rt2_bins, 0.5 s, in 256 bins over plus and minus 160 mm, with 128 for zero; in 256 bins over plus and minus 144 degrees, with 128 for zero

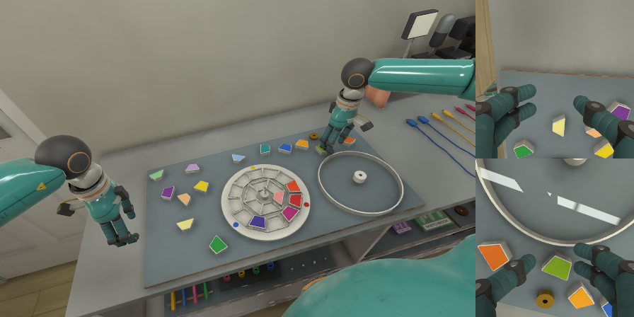R 505 -307 67, 0 1 -100, -25 97 1, 42, tips 0 -30 146, 12 29 147, -12 29 147. L 455 314 118, 0 0 -100, 99 -12 0, 42, tips 0 30 146, 12 -29 147, -12 -28 146. Base. Camera 117 127 591, 65 -19 -73, -37 -93 -9

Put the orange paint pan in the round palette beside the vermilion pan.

0 147 69 119 128 128 142 170 128 128 128 128 128 128 128 128 128 128 128 128 128 128 128 170 128 128 128 128 128 128 128 128 128 128 128 128
